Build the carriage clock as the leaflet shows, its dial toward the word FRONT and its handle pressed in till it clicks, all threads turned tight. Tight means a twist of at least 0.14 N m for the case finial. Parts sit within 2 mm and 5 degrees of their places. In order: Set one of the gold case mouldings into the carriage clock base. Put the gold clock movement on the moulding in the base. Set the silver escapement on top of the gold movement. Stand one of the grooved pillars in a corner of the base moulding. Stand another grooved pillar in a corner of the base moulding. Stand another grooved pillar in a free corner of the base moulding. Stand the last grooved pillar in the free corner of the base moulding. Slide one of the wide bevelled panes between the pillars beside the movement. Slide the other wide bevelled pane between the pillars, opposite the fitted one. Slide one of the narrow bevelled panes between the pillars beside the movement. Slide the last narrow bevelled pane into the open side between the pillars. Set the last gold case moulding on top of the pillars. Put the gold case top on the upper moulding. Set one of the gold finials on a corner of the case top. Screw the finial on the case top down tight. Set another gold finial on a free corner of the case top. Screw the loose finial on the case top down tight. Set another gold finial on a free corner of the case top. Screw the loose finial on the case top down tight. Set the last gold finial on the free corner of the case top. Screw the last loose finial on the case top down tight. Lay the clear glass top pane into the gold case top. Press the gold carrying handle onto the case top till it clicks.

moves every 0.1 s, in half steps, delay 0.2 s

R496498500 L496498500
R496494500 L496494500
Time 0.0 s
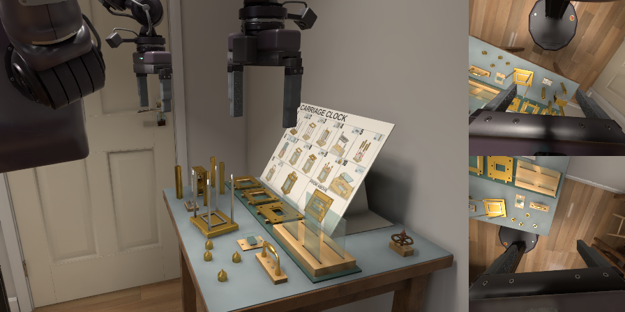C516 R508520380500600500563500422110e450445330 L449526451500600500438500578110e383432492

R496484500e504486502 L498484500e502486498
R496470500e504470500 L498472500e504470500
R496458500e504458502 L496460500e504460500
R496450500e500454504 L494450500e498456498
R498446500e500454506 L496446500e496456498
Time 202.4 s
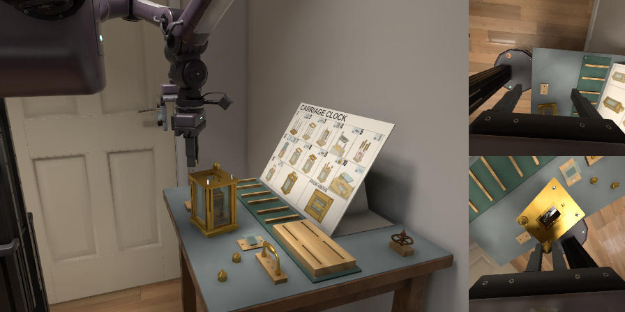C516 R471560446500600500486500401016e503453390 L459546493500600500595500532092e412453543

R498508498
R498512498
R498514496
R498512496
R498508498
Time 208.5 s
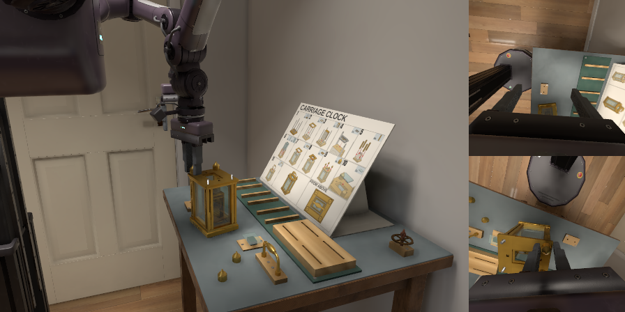C516 R471565446500600500415500553024e494441399 L459546493500600500595500532092e412454543

R498498498502382500500e500500500
R500498498502382500500e502502498
R500498498500382500500e504506498
R498498498500382500500e498496502
R498500498500380500500e496500506
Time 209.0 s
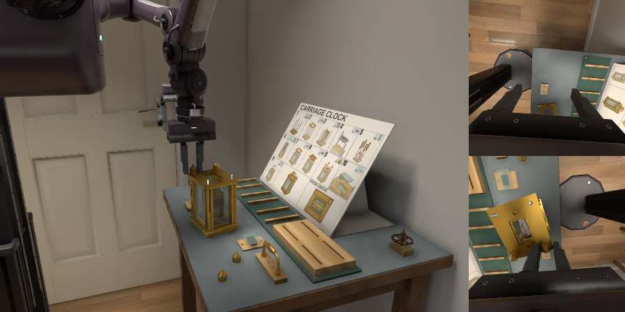C516 R471564446500600500415500447024e494440400 L459546493500600500595500532092e412454543

R498498498500382500500e500504502
R498498498500382500500e498496502
R498498496502390500500
R498498496500432500500
R498498496500476500500
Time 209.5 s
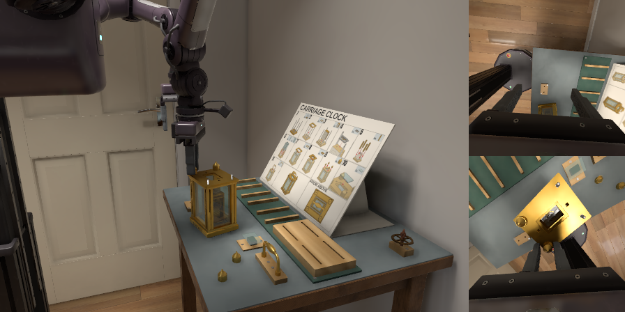C516 R471564446500600500511500401024e492438401 L459546493500600500595500532092e412454543

hold
R500500498
R500500498500502500476
R498498498500506500500
R498498498500514500500
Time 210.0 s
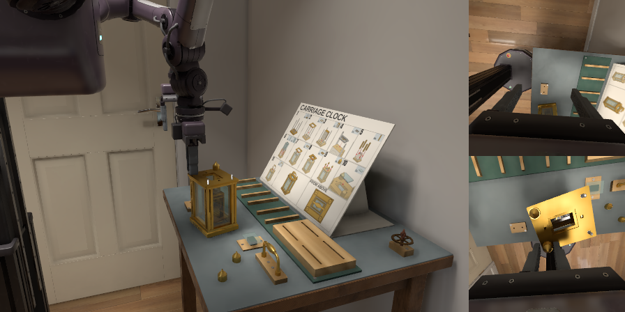C516 R471564446500600500530500405024e491437402 L459546493500600500595500532092e412454543

R498500498500536500500
R498500500502562500500
R498500500502588500500
R498500500500606500500
R498500500500614500500
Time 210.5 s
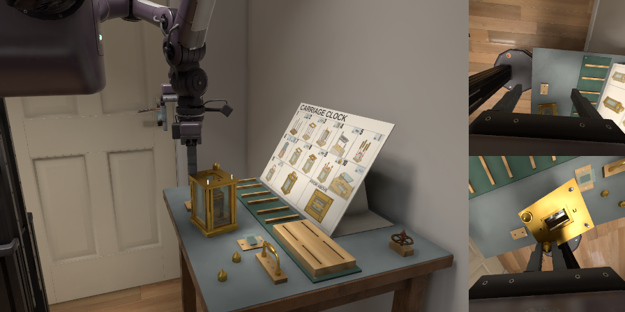C516 R471564446500600500485500401015e495441399 L459546493500600500595500532092e412454543

R498500498500616500500
R498500498500616500500
R498500498500616500500e514534486
R496500498500616500500
R496500498500616500500
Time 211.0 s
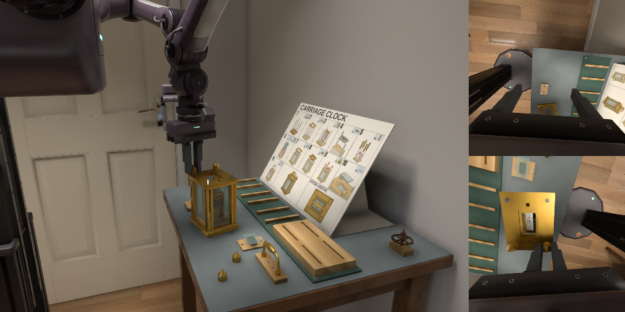C516 R471564446500600500409500458015e501451393 L459546493500600500595500532092e412454543

R496500498500616500500
R496500498500616500500
R494500498500616500500e508534488
R494500498500616500500
R494500498500616500500
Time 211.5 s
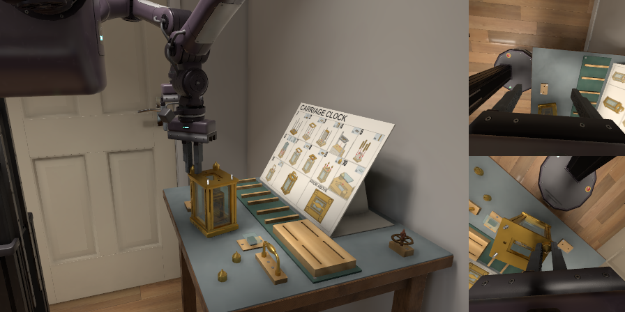C516 R472564446500600500421500562015e504461389 L459546493500600500595500532092e412454543

R494500498500616500500
R494500498500616502500e504518494
R492500500502616502500e502502500
R492500500500616500500e500500502
R494500500500616500500e500502502
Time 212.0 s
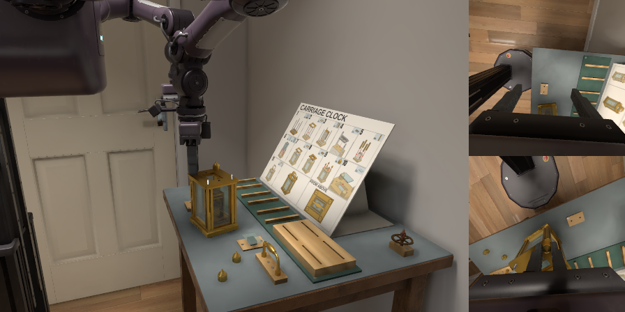C516 R472564445500600500530500595015e505467387 L459546493500600500595500532092e411454543

R494500502502614500500e502506496
R494500502502616500500e502500500
R494500502502616500500e500504500
R494500502502616500500e500498502
R496500502502616502500e500504500
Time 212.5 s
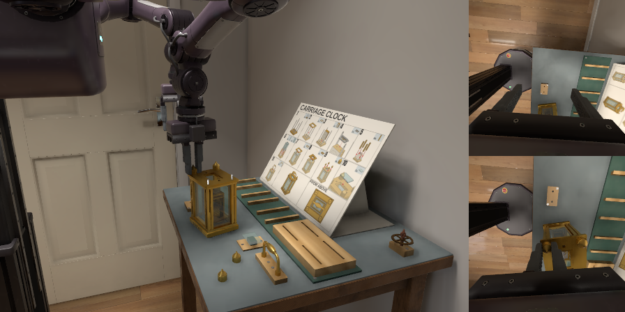C516 R472564445501600499596500527015e505467387 L459546493500600500595500532092e411454543

R496500502502608500500
R496500502502568500500
hold
hold
hold
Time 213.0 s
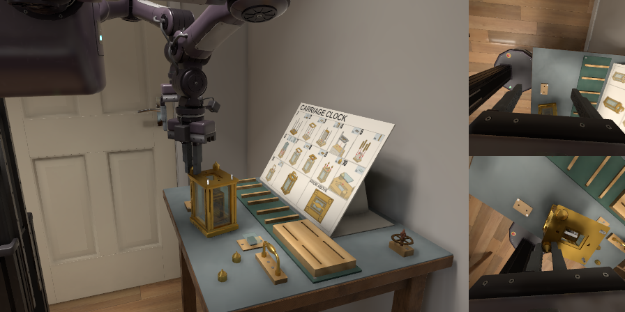C516 R471564445500600499584499445015e505470386 L459546493500600500595500532092e412454543

R496500502502494500510
R496500502502484500509
R496500502502462500500
R498500500500438500500
R500498496500412500500e498472508
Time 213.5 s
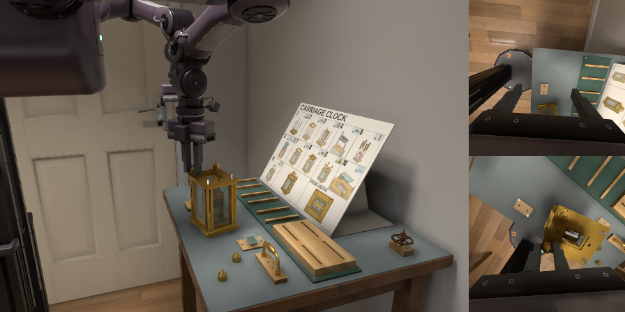C516 R471565446500600500590500457025e505469387 L459546493500600500595500532092e412454543

R500498496502392500500
R498498496502384500500e496464510
R498498496500384500500
R498498498500384500500
R498500498500382500500e490464516
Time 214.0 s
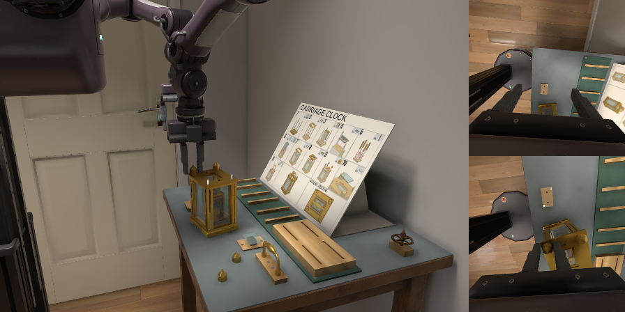C516 R471564446500600500586500551024e504461389 L459546493500600500595500532092e412453543

R498498498500382500500
R498498498500384500500
R498498498502384500500e486460516
R500500496502384500500
R500498496500382500500
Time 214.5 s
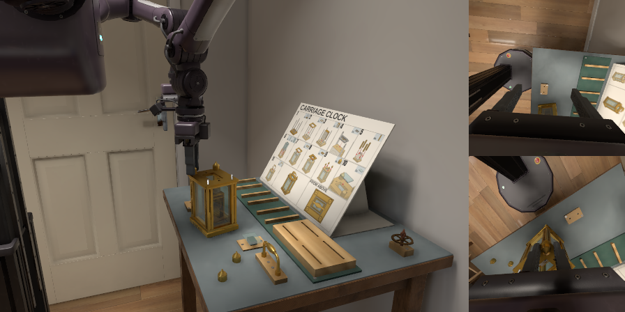C516 R471565446500600500492500600024e500451394 L459546493500600500595500532092e412454543

R498498498500384500500
R498498498502384500500e475464521
R498500496502384500500
R498498498500382500500e488486512
R498498498500382500500e500500502
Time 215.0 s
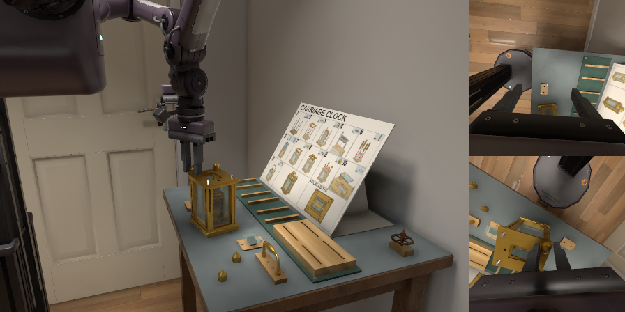C516 R471565446500600500407500538024e494441399 L459547493500600500595500532092e412454543

R500500496502384500500e498498502
R500500496502384500500e500496498
R498498498500384500500e500502500
R498498498500384500500e500502502
R498498498500382500500e502504500
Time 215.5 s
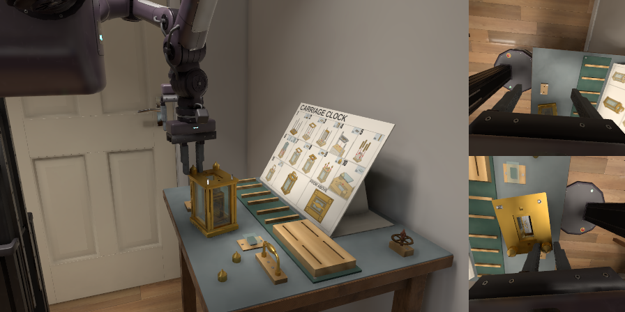C516 R471565446500600500425500434024e494440400 L459546493500600500595500532092e412454543

R498500498500382500500e504506498
R498500498500384500500e498498502
R500498498502392500500
R498498496500432500500
R498498496500476500500
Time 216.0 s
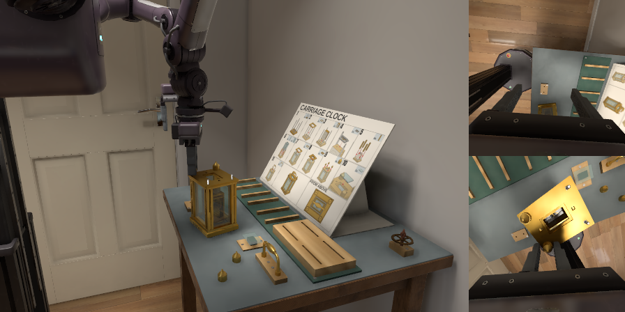C516 R471564446500600500530500404024e493439400 L459546493500600500595500532092e412454543

hold
hold
hold
hold
hold
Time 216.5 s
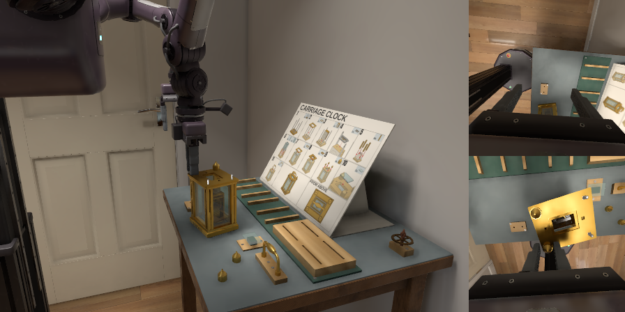C516 R471564446500600500534500406024e492438401 L459546493500600500595500532092e412454543

hold
R498500496
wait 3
R498498498500506500476
R498498498500516500500
R498500498500536500500
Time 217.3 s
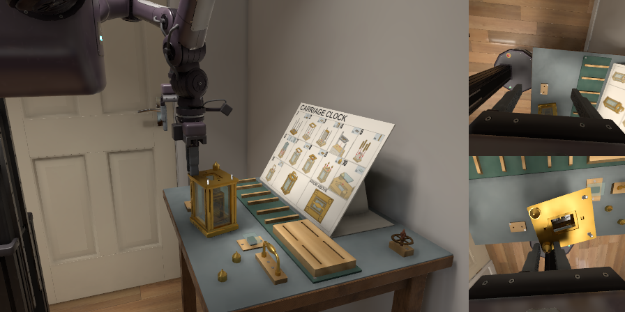C516 R471565446499600500532500405024e492438401 L459546493500600500595500532092e412454543

R500500498500560500500
R500498498500588500500
R500498498500608498500
R500498498500614498500
R500498496500616500500
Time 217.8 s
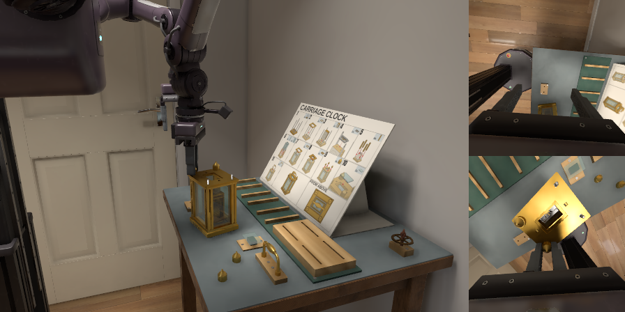C516 R471565446500600500467500406016e497444397 L459546493500600500595500532092e412454543

R498498496500618500500
R498498496500618500500e516532482
R498498494500616500500
R496498494500616500500
R496498494500616500500
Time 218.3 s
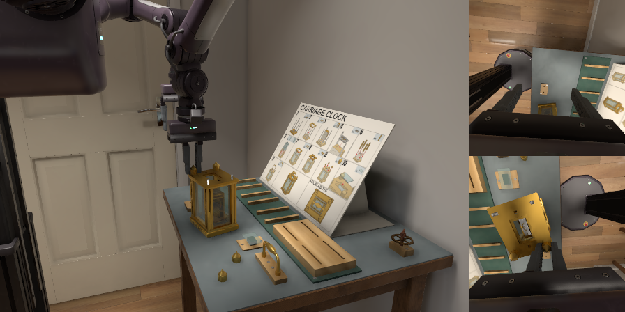C516 R471565446500600500401500487015e502454392 L459546493500600500595500532092e412454543

R494498494500618500500
R494498494500618502500e506534488
R494498494500616502500
R492498496500616502500
R492498496500616502500e504530490
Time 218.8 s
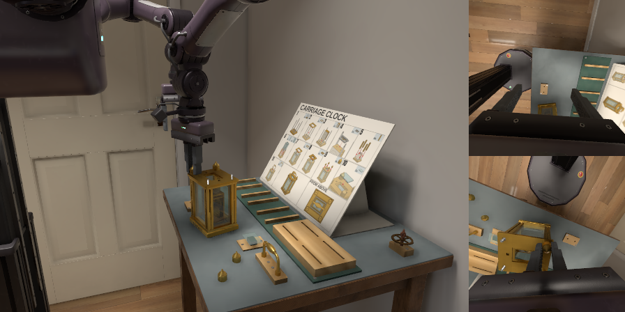C516 R472565446501600500445500583015e504464388 L459547493500600500595500532092e412454543

R492498496500616502500e502508502
R492498498500616502500e500506500
R492498498500618502500e500500504
R492498500500618502500e500502502
R492498500500616502500e500500502
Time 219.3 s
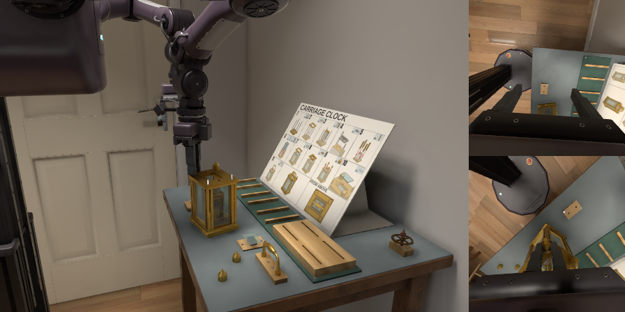C516 R472565445501600500560500580015e505467387 L459547493500600500595500532092e412453543

R492498500500616502500e500504500
R494498502500616500500e500498502
R494498502502616500500e500498502
R494498502502618500500
R496498502502610500500e502526490
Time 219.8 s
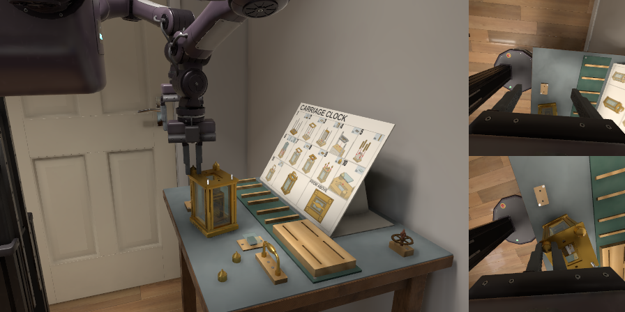C516 R471565445500600499600500494015e505467387 L459547493500600500595500532092e412454543

R496498502502568500500
R498498502
hold
R498498502502500500500
hold
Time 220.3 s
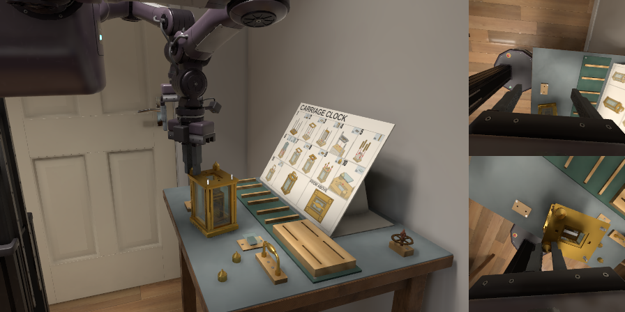C516 R471565445500600499583499445015e505471386 L459546493500600500595500532092e412454543

hold
R498498502502492500510
R498498502502482500509
R498498502502462500500
R498498502502438500500e500478504
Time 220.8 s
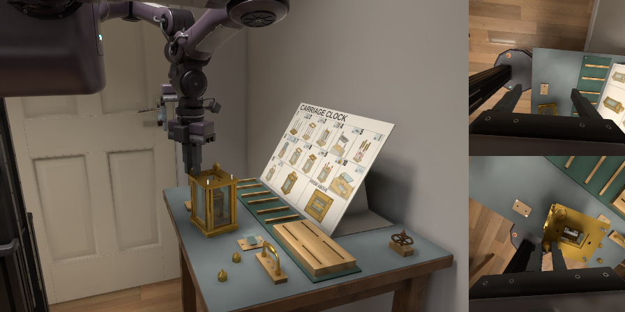C516 R471565445500600499586499449015e505471386 L459546493500600500595500532092e412454543

R498498502502410500500
R496498498500390500500
R496498498500384500500e496468512
R498500498500384500500
R498498498500382500500e494462514
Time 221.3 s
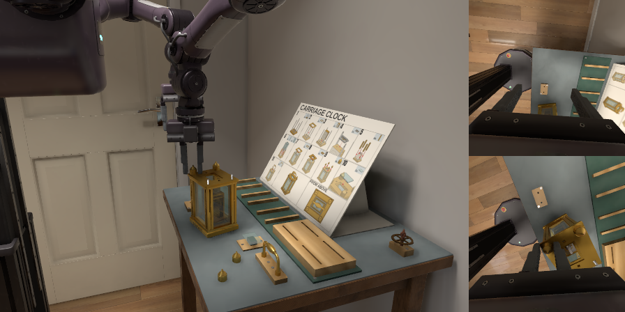C516 R471565446500600500591500541024e504464388 L459547493500600500595500532092e412454543

R500498498502382500500
R498500496500384500500e490464516
R498500496500384500500
R498498498500382500500
R498498498500382500500e484462520
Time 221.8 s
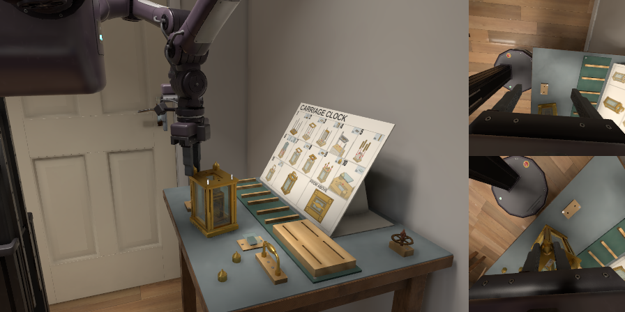C516 R471565446500600500515500599024e502454392 L459547493500600500595500532092e412454543

R498498498502384500500
R500498498502384500500
R500498496500382500500e478462519
R498498496500382500500
R498498498500384500500
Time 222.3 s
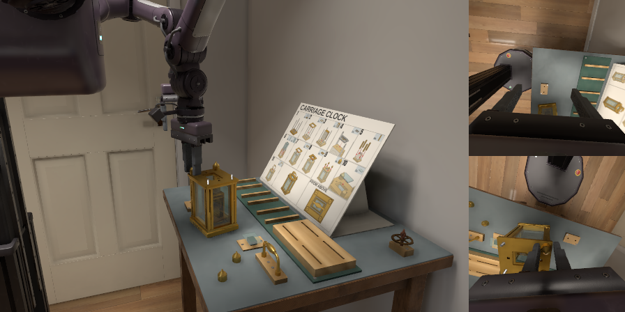C516 R471565446500600500412500548024e497444397 L459547493500600500595500532092e412454543

R498498498500384500500e490486510
R498500496500382500500e502500500
R500500498502382500500e502502498
R500500498502384500500e500500500
R498498498500384500500e502506500
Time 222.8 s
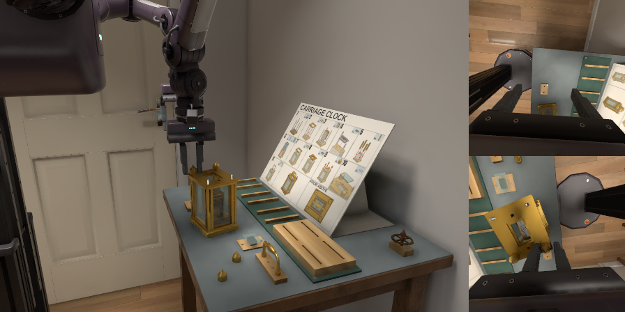C516 R471565446500600500412500452024e494440400 L459547493500600500595500532092e412454543

R498498498500384500500e502506500
R498498498500382500500e498500502
R498498496500382500500
R498500496500390500500
R500498498500432500500
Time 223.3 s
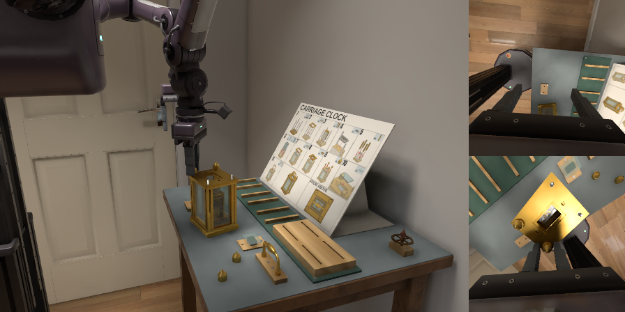C516 R471565446500600500514500401024e493439400 L459546493500600500595500532092e412454543

R498498498
hold
R500500496500500500500
hold
hold
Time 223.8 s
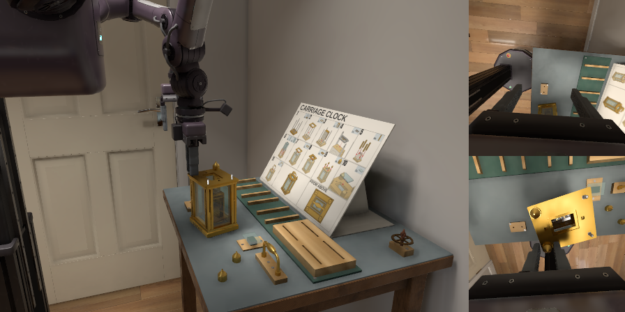C516 R471565445500600500534500406024e491436402 L459546493500600500595500532092e412454543

R498498498500506500476
R498498498500516500500
R498500498502538500500
R498500498502562500500
R498498498500586500500
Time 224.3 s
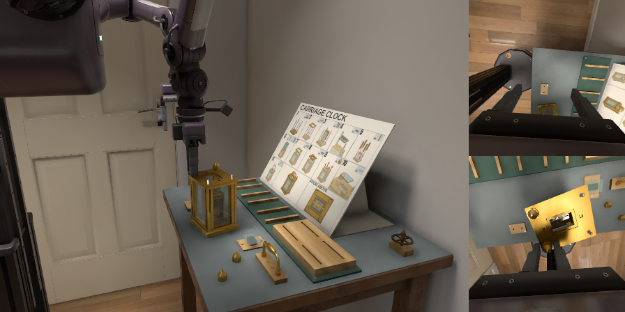C516 R471565446499600500513500401021e492438401 L459546493500600500595500532092e412454543

R498498498500606500500
R498498498500614500500
R498498498500616500500
R498498496500618500500
R498498496500616500500e516534484
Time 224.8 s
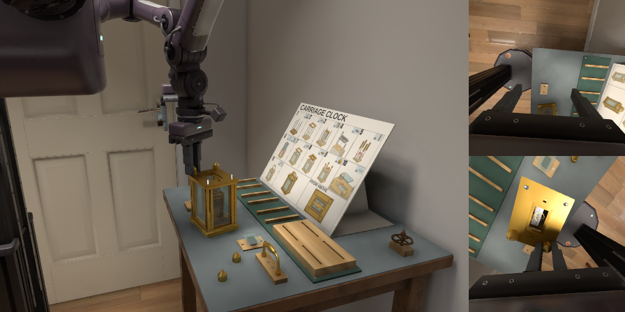C516 R471565446500600500430500429016e498447396 L459546493500600500595500532092e412454543

R498498496500616500500
R496498496500616500500
R496498496500618502500
R496498496500616502500e508534488
R494498496500616502500
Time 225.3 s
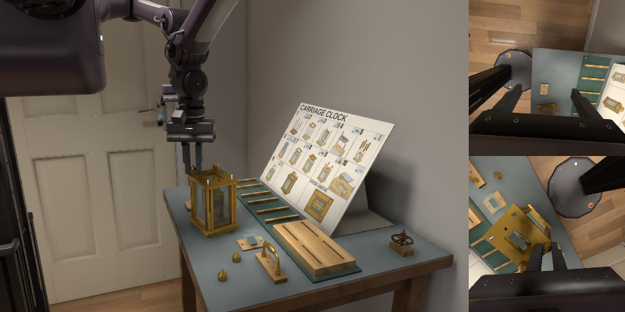C516 R472565446500600500405500531016e503457391 L459546493500600500595500532092e412454543

R494498496500616500500
R494498496500616502500
R494498496500618502500
R492498498500618502500e502526494
R492498498500616502500e500504502
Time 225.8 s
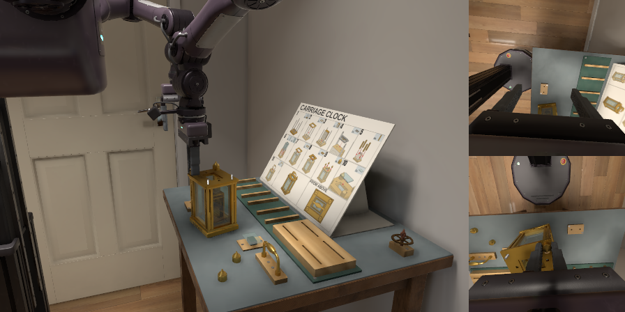C516 R472565446500600500496500600016e505467387 L459546493500600500595500532092e412454543

R492498498500616502500e500506500
R492498500500616502500e500500502
R494498500500616502500e500498502
R494498500500616502500e500496502
R494498500500616500500e500500502
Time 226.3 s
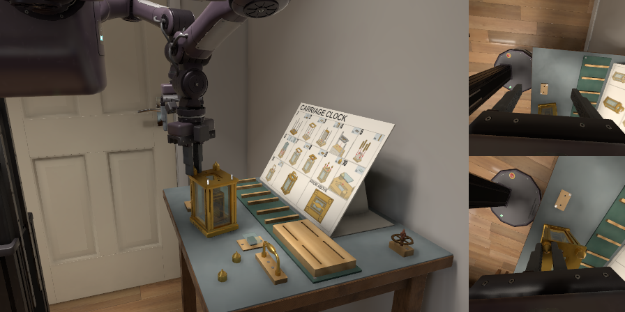C516 R472565445500600500582500557016e505467387 L459546493500600500595500532092e411454543

R494498500500616500500e500498502
R496498502502616500500e500504500
R496498502502608500500
R496498500502568500500
R498498500502524500500
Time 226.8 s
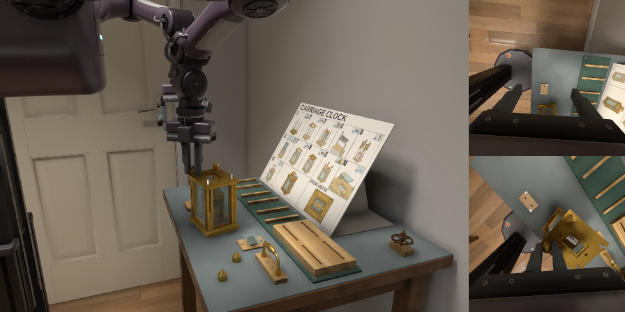C516 R471565445500600499589500455016e505469387 L459546493500600500595500532092e412454543

hold
hold
R498498500502494500510
R498498500502484500508e500488502
R498498500500462500500
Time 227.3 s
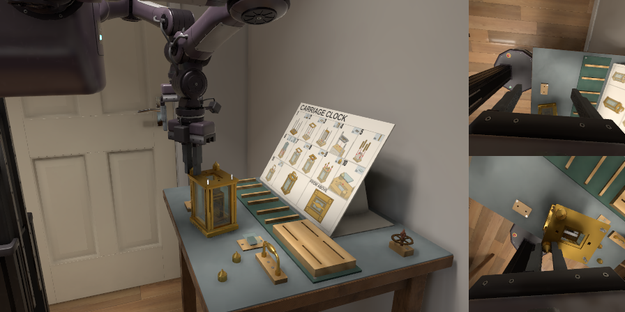C516 R471565445500600500586500448016e505470386 L459546493500600500595500532092e412454543

R498498500500438500500
R498498500502412500500
R498500496502392500500e496466510
R498500496500384500500
R498498496500384500500
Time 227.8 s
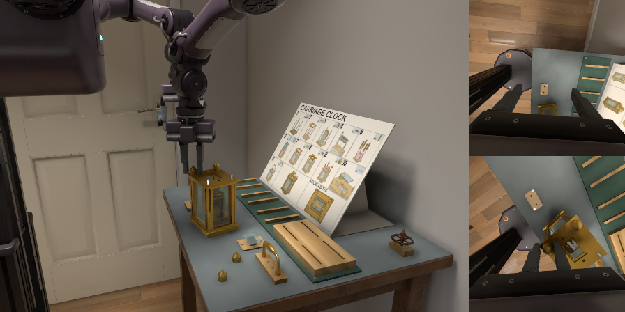C516 R471565446500600500599500511024e504464388 L459546493500600500595500532092e412453543

R498498498500384500500
R498498498500384500500e490464516
R500500498500384500500
R500498498502382500500
R498498496502384500500e484462518
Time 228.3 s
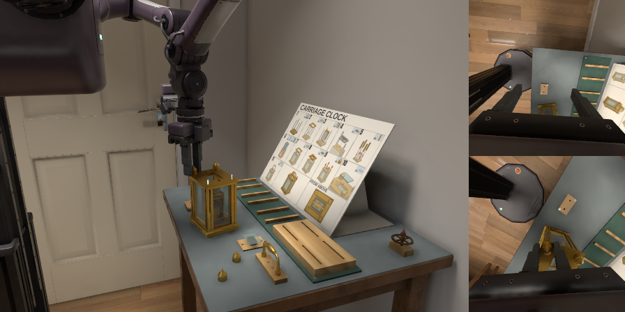C516 R471565446500600500535500594024e502455392 L459547493500600500595500532092e412454543

R498498496500384500500
R498498498500384500500
R498498498500384500500e480464520
R500500498502382500500
R500500496502382500500
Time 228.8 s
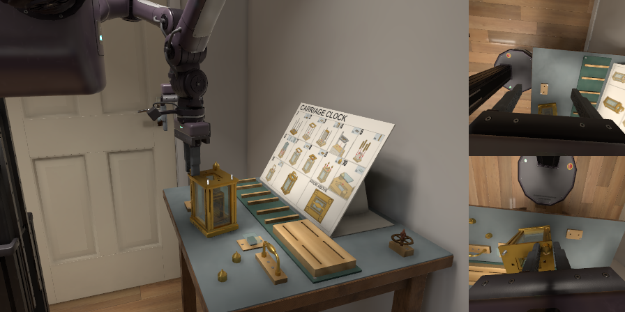C516 R471565446500600500432500574024e497444397 L459546493500600500595500532092e412454543

R498498496500384500500e488484510
R498498496500384500500e500502500
R498498498502384500500e500500500
R500498498502384500500e498498502
R498498498500382500500e502504500
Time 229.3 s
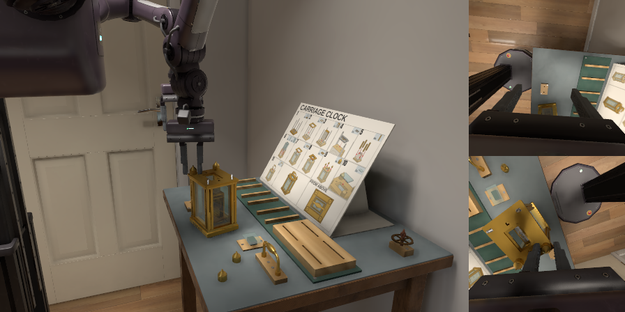C516 R471565445500600500408500462024e494440400 L459546493500600500595500532092e412454543

R498500498500384500500e502504500
R498500498500384500500e500500502
R498498498500382500500e502504500
R498498498500384500500
R500500496502392500500
